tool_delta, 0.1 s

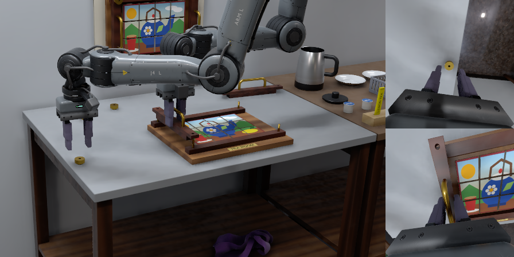R -28 635 1658, 0 100 0, 87 0 49, 24. L -270 649 1512, 0 100 0, -91 0 -42, 40. Base. Camera 707, 1 37 93, 100 -3 0

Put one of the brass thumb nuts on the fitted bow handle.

R500500500500500500476 L500500518500500500500 B500500500
